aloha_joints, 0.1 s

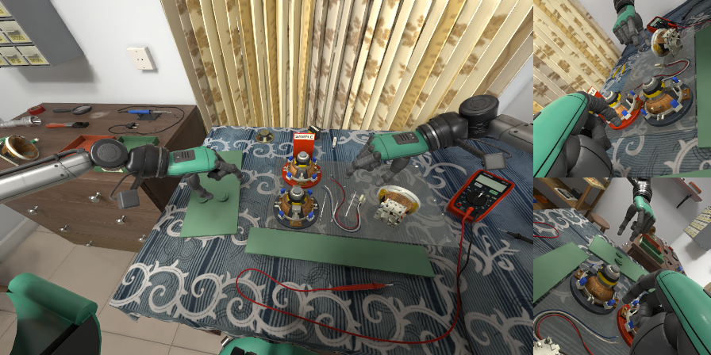R joints 89 38 -84 70 139 -73 -86, 543 -75 106, -9 33 -94, -26 90 34, 47, tips 15 4 123, 15 89 124, 6 44 74, -10 40 66, -22 39 59. L joints 118 102 -120 129 115 -31 -45, 428 240 115, 22 -27 -94, -59 73 -35, 47, tips 15 -4 123, 15 -90 124, 6 -43 74, -10 -40 66, -21 -39 60. Torso joints 180. Base. Head 18 36. Camera 172 27 474, 63 25 -73, 30 -95 -6
[2.064, 1.774, -2.098, 2.259, 2.008, -0.546, -0.781, 0.49, 0.015, -0.004, 0.123, 0.015, -0.090, 0.124, 0.006, -0.043, 0.074, -0.010, -0.040, 0.066, -0.021, -0.039, 0.060, 1.551, 0.668, -1.470, 1.230, 2.418, -1.279, -1.497, 0.49, 0.015, 0.004, 0.123, 0.015, 0.089, 0.124, 0.006, 0.044, 0.074, -0.010, 0.040, 0.066, -0.022, 0.039, 0.059, 0.180, 0.000, 0.000, 0.000, 0.315, 0.627]

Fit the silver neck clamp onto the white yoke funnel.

done
